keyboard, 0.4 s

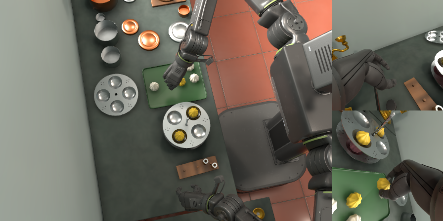R 26 1303 479, -18 98 10, -48 0 -88, 16, tips 13 19 104, 13 58 105, 6 37 57, -9 34 52, -18 34 47. L 67 1271 98, -9 88 46, 98 0 20, 17, tips 13 -19 104, 13 -60 105, 5 -37 62, -9 -33 56, -18 -33 50. Base. Camera 1402, 0 96 27, 100 0 0

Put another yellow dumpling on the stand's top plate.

R> d39 r50 s64 x15
